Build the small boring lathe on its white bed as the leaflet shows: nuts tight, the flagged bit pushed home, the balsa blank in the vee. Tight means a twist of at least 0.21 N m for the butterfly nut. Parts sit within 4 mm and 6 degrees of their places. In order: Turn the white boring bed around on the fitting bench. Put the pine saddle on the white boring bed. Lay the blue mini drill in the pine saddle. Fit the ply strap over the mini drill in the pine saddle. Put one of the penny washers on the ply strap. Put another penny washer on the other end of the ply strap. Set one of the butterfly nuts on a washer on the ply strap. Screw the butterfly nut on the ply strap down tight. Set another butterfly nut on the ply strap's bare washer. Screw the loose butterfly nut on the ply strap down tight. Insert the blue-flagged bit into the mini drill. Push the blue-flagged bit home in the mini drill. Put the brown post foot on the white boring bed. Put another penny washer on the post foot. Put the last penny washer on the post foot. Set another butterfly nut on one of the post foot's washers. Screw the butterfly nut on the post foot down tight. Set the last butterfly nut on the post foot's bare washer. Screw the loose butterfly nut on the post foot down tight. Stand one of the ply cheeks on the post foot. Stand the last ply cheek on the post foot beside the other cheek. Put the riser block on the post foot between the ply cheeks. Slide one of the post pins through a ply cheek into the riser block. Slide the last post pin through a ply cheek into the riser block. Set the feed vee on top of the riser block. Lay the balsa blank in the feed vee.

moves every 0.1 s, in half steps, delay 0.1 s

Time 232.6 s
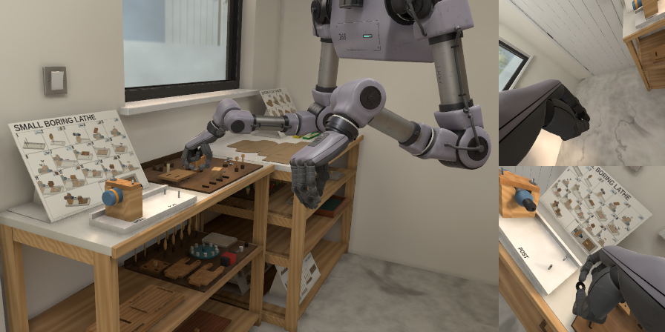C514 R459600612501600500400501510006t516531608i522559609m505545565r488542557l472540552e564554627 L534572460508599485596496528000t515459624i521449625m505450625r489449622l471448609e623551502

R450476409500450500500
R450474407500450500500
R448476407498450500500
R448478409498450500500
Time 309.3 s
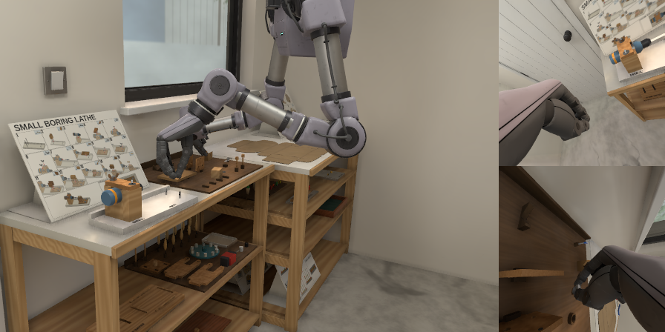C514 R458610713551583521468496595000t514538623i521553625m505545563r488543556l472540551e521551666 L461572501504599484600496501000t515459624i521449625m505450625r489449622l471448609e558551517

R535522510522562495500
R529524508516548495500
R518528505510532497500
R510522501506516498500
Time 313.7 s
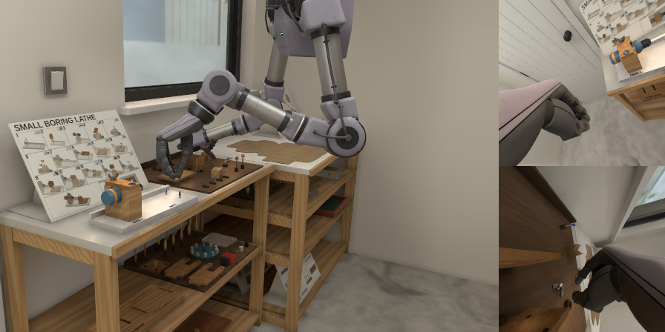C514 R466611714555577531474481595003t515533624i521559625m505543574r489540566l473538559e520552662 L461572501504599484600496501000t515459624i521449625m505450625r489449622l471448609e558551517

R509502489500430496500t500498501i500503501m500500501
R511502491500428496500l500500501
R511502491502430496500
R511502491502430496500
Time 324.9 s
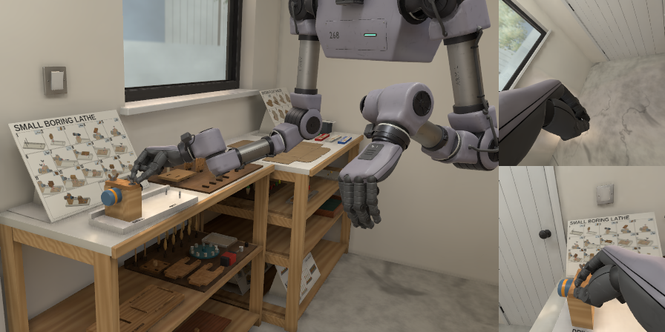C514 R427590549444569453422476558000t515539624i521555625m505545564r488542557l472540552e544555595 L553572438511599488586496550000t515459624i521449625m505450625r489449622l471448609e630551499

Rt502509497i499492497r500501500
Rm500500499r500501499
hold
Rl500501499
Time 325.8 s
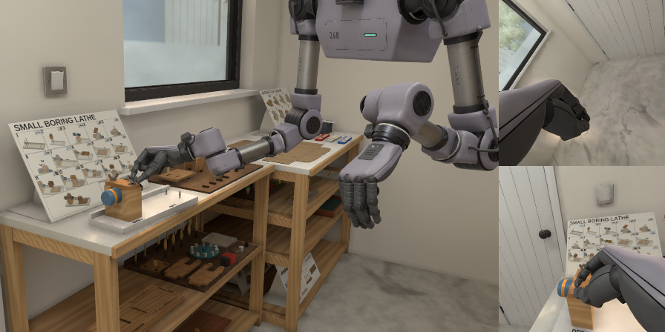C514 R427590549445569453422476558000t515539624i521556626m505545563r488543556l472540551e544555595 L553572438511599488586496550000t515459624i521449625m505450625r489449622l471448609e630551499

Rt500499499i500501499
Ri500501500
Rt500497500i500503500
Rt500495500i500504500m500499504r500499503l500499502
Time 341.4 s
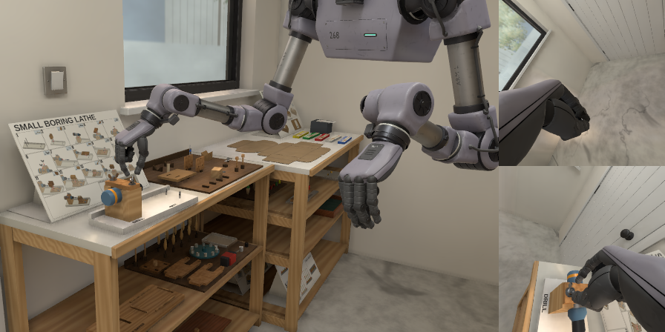C514 R423585549498600500415498447006t515532625i522561626m505544574r489540566l473538559e517551595 L553572438511599488586496550000t515459624i521449625m505450625r489449622l471448609e630551499

R498498498498378498500
R498498498498380498500
R496496498498378498500
R498496498498380496500
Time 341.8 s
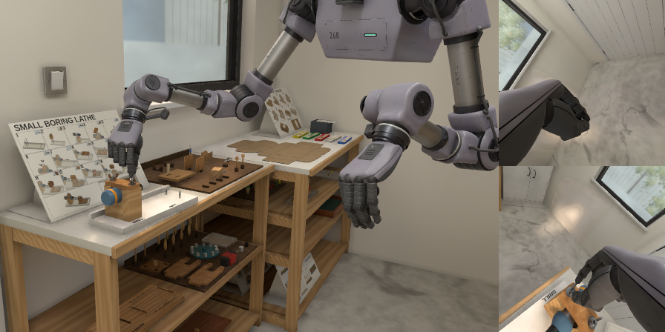C514 R423586548499600499487499401006t515532625i522561626m505544574r489540566l473538559e498542603 L553572438511599488586496550000t515459624i521449625m505450625r489449622l471448609e630551499

R500498494498388496500
R502510494498426496500
R502522498500478496500
R502524504502544498500
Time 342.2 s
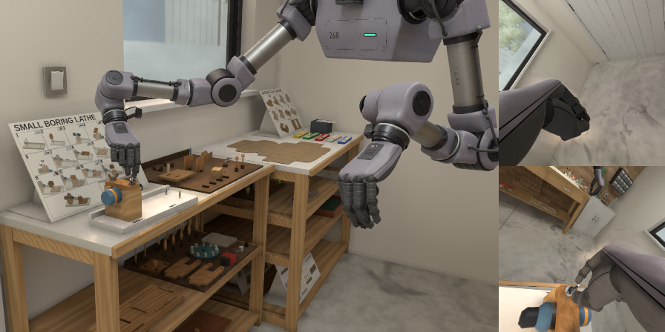C514 R423587548501600498558497419006t515532625i522561626m505544574r489540566l473538559e482530587 L553572437511599488586496550000t515459624i521449625m505450625r489449622l471448609e630551500

R500518504502594500500
R504510506500616500500
R502502502498620500500
R502500502498622500500
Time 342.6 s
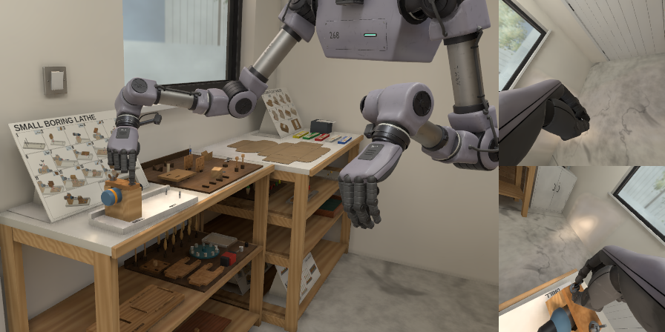C514 R423590549501600499497499400006t515532625i522562626m505544574r489540566l473538559e493539598 L553572438511599488586496550000t515459624i521449625m505450625r489449622l471448609e630551499

R502500502498620502500
R504500502498622502500
R504500500500624502500t500500499
R504500500500626502500
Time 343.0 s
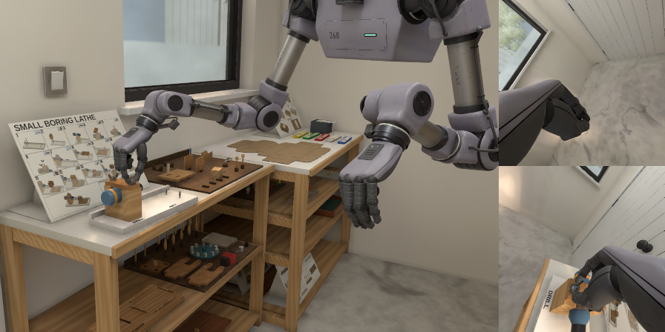C514 R423590549499600498422498437006t515532625i522562626m505544574r489540566l473538559e513549600 L553572438511599488586496550000t515459624i521449625m505450625r489449622l471448609e630551499

R502498500502624502500
R502498500502620502500
R502498498502622502500
R504500498504624500500
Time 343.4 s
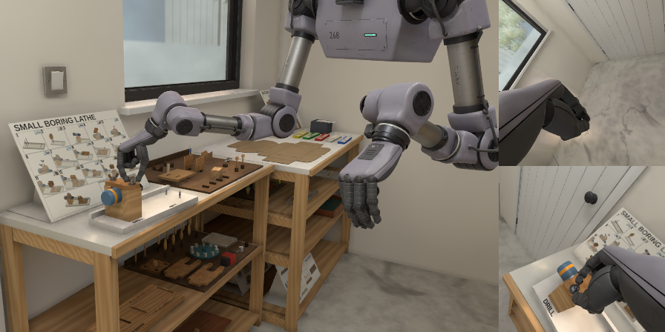C514 R424590549498600499400498508006t515531624i522561626m505544574r489540566l473538559e523552581 L553572437511599488586496550000t515459624i521449625m505450625r489449622l471448609e630551500

R502500496504624500500t501500501
R502498496504624500500
R502496498502606502500
R500490500502526500500t501501500
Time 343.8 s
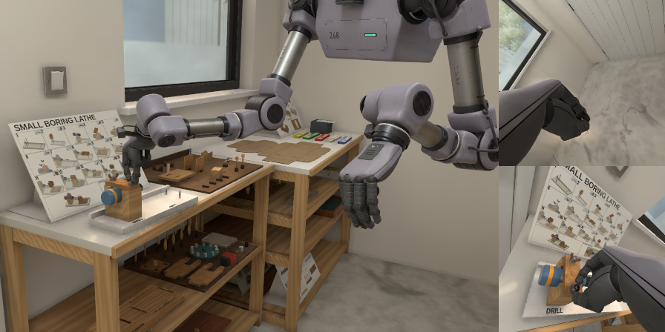C514 R424590548498600501452498587007t515531625i522561626m505544574r489540566l473538559e513544564 L553572438511599488586496550000t515459624i521449625m505450625r489449622l471448609e630551500

R500484502502436500500
R500484504502390500500
R498482504500382500500
R496484502500378500500
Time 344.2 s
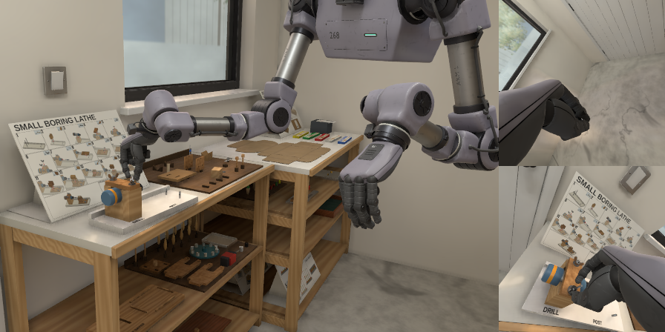C514 R424588549498600501420498560006t515531625i522561626m505544574r489540566l473538559e517547567 L553572438511599488586496550000t515459624i521449625m505450625r489449622l471448609e630551499

R496486504498376500500
R496492502498378500500
R494496500498380502500
R496498498498378500500
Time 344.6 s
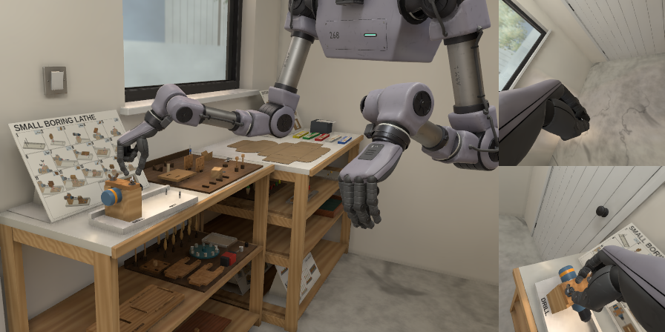C514 R424586549498600500401498487006t515531625i522561626m505544574r489540566l473538559e522552585 L553572438511599488586496550000t515459624i521449625m505450625r489449622l471448609e630551499

R498498498498376498500
R496496496496380498500
R498498496496378498500
R498498498496380498500
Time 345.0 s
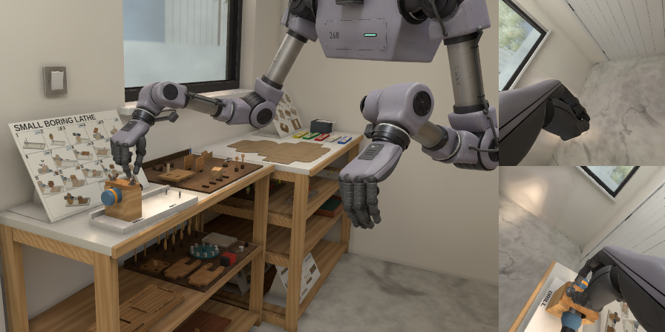C514 R423586549499600499455498411006t515531625i522561626m505544574r489540566l473538559e508547603 L553572438511599488586496550000t515459624i521449625m505450625r489449622l471448609e630551499

R498496496498378496500
R498496496498378496500
R500496494498386496500
R502508496498428496500
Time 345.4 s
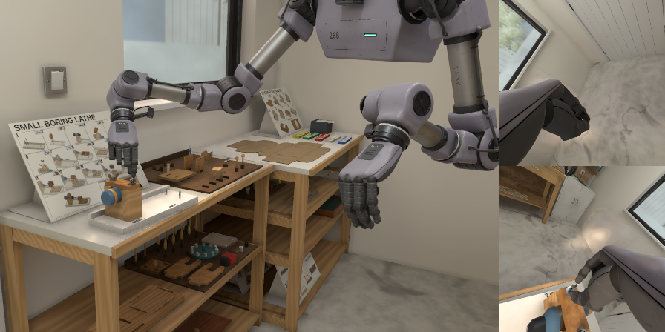C514 R423586548500600498540498408006t515531625i522561626m505544574r489540566l473538559e488536595 L553572438511599488586496550000t515459624i521449625m505450625r489449622l471448609e630551499

R502520498500472498500
R502520502502494498500
hold
hold
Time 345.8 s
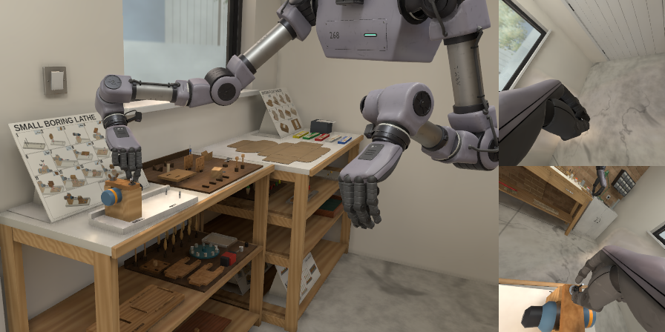C514 R423589548502600498559497419006t515531625i522561626m505544574r489540566l473538559e481529585 L553572438511599488586496550000t515459624i521449625m505450625r489449622l471448609e630551499

hold
R500506500500548500500
R498510502502598500500
R505510508500620500500
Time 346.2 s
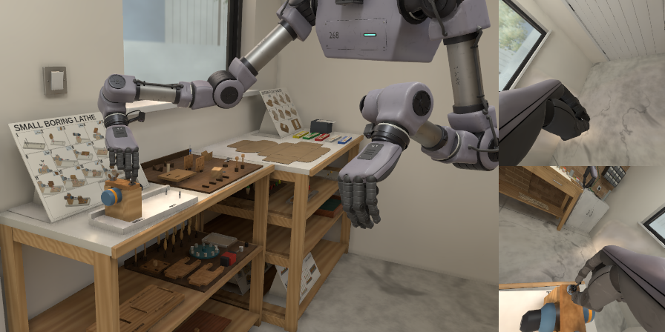C514 R422590548502600498539498408006t515531625i522562626m505544574r489540566l473538559e483532588 L552572437511599488586496550000t515459624i521449625m505450625r489449622l471448609e630551499

R502502504498620502500
R504502504498622502500
R504500502498622502500
R504500502498624502500
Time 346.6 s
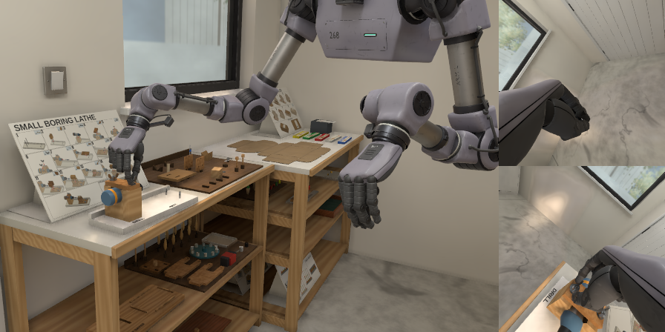C514 R423590549500600498456499410006t515531625i522562626m505544574r489540566l473538559e503545603 L553572438511599488586496550000t515459624i521449625m505450625r489449622l471448609e630551499

R502500502500622502500
R502500500500622502500
R504500500502622502500
R504500500502624502500
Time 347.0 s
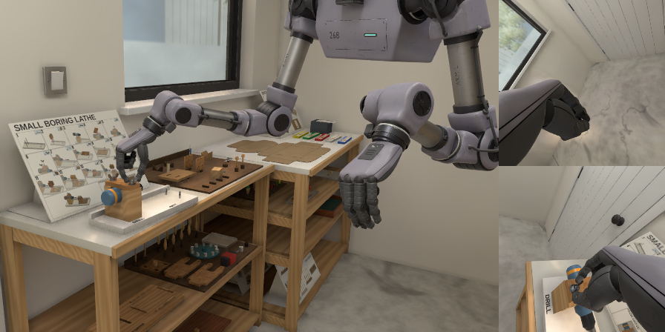C514 R423590549499600498403498476007t515531625i522562626m505544574r489540566l473538559e520552591 L553572438511599488586496550000t515459624i521449625m505450625r489449622l471448609e630551499

R502500498504622502500t500501499
R502500498504620502500
R502500496502622500500
R502498496502624500500i500499500
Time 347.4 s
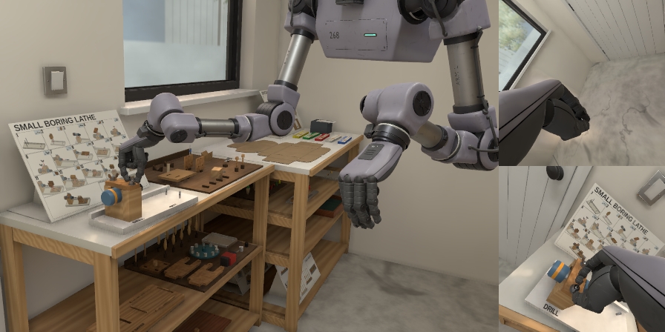C514 R424591549498600500419498559006t514531624i522561626m505544574r489540566l473538559e520549572 L553572438511599488586496550000t515459624i521449625m505450625r489449622l471448609e630551500

R502496498504606500500t501501500
R500490500504526500500
R498484502502436500500
R502484506500390500500
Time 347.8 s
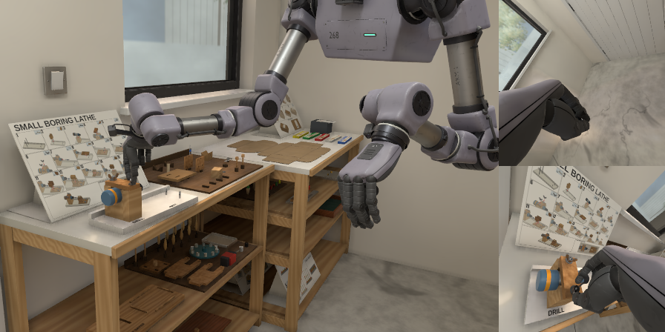C514 R424589548498600501450498587006t514531624i522561626m505544574r489540566l473538559e509542561 L553572437511599488586496550000t515459624i521449625m505450625r489449622l471448609e630551499

R498482504500382500500i500501500
R496484504500378502500
R496488504500378502500
R498494502498380500500t500499500
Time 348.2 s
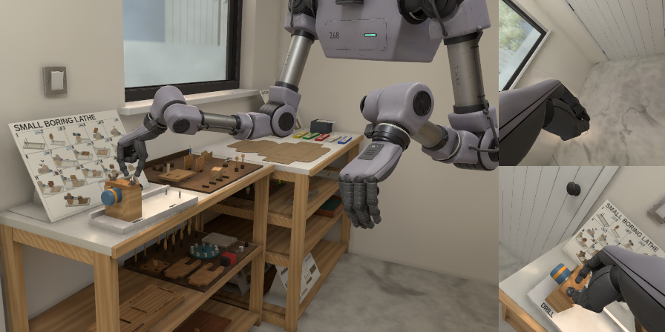C514 R424586549498600500402498519006t515532624i522561626m505544574r489540566l473538559e522550575 L553572438511599488586496550000t515459624i521449625m505450625r489449622l471448609e630551499

R496496500498380500500
R496498498498378500500
R496498498498378500500
R496498498496378498500
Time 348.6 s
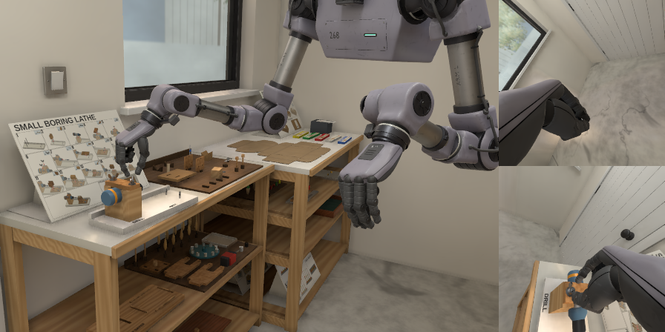C514 R423586549498600500422498437007t515531624i522562626m505544574r489540566l473538559e517551595 L553572438511599488586496550000t515459624i521449625m505450625r489449622l471448609e630551499

R496498498498380496500
R498496498498380498500
R498496496496382498500
R498498498498378496500
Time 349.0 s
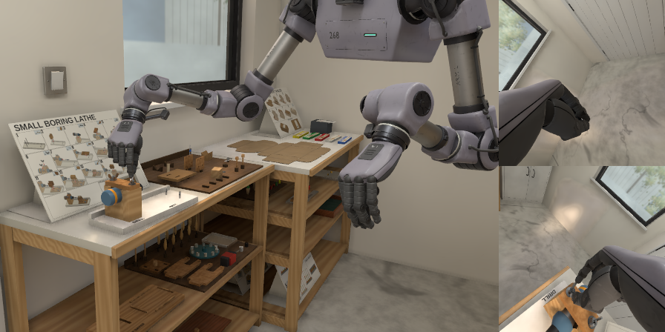C514 R423586548499600499498499400007t515531624i522562626m505544574r489540566l473538559e498542603 L553572438511599488586496550000t515459624i521449625m505450625r489449622l471448609e630551499

R500498496498386496500
R502508494498426496500
R502522498500478498500
R502526504502542498500
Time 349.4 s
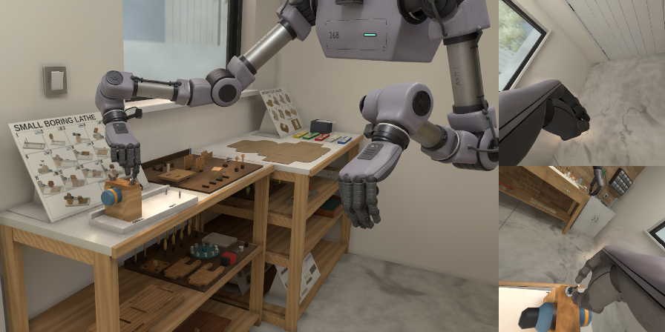C514 R423587548502600497558497418007t515531624i522562626m505544574r489540566l473538559e482530587 L553572437511599488586496550000t515459624i521449625m505450625r489449622l471448609e630551500

R500518504502592500500
R502510506502618500500
R502502502498622500500
R502500502498622500500i500499500
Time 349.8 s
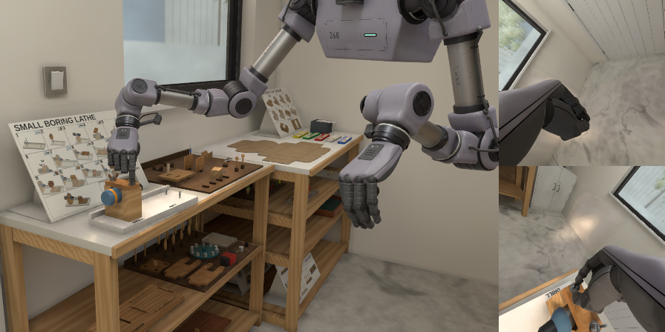C514 R423591549501600499497499400007t515531624i522562626m505544574r489540566l473538559e493540598 L553573438511599488586496550000t515459624i521449625m505450625r489449622l471448609e630551499

R504500502498620502500t500501501
R502500502498620502500
R502500502500622502500i500499499
R502500500500622502500t501502500
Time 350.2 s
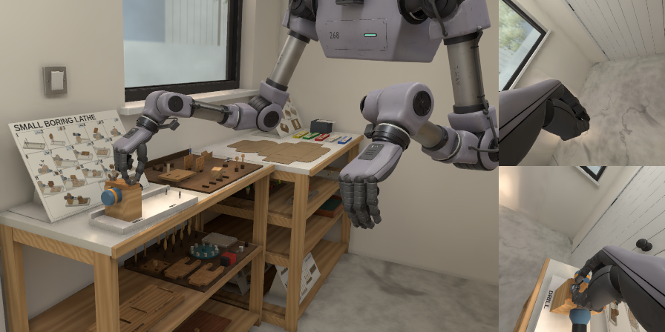C514 R423591549500600498429498430007t514531625i522562626m505544574r489540566l473538559e513550600 L553572438511599488586496550000t515459624i521449625m505450625r489449622l471448609e630551499

R504498500502624502500t501501499
R504498500502622502500i500499500
R502498498504622502500i500498500
R502500498504622502500
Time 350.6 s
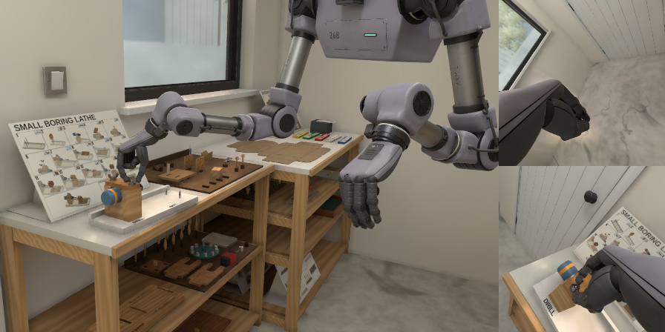C514 R424591549498600499402499520006t515532624i522562625m505544574r489540566l473538559e523552581 L553572437511599488586496550000t515459624i521449625m505450625r489449622l471448609e630551500

R502498496502620502500
R502498496502622500500
R500496496502606500500
R500490498504526500500
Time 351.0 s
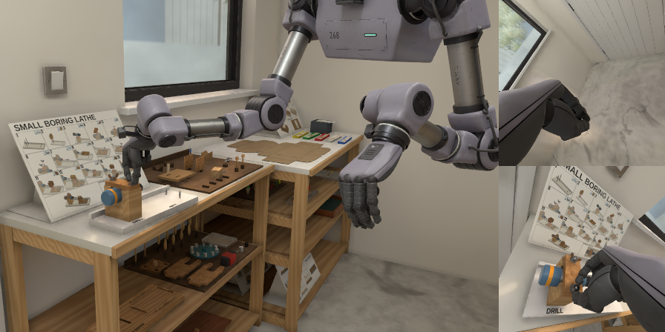C514 R424591549498600501452498587006t515531624i522561625m505544574r489540566l473538559e513545564 L553572438511599488586496550000t515459624i521449625m505450625r489449622l471448609e630551500

R500484502502436500500
R502484506500392498500t501501500i500501500
R498482506500380500500
R496484502500378502500
